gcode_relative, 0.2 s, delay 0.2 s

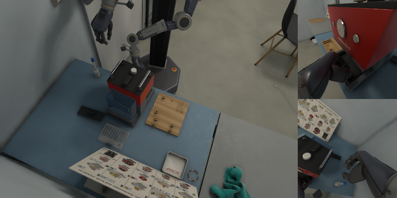R 543 -190 383, 0 0 -100, 94 -35 0, 15, tips 15 31 125, 23 61 126, 6 61 125, -10 40 66, -21 39 59. L 533 -78 71, 50 -28 -82, -50 -87 0, 0, tips 16 -38 124, 17 -57 125, 6 -45 63, -10 -43 56, -22 -41 51. Base. Camera 1184 125 1068, -48 -7 -88, -21 98 4

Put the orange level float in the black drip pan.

T1 G91 G1 X0.0 Y0.0 Z0.0 A0.0 B0.0 C0.0 S14.9
T2 G91 G1 X-0.5 Y0.6 Z-2.2
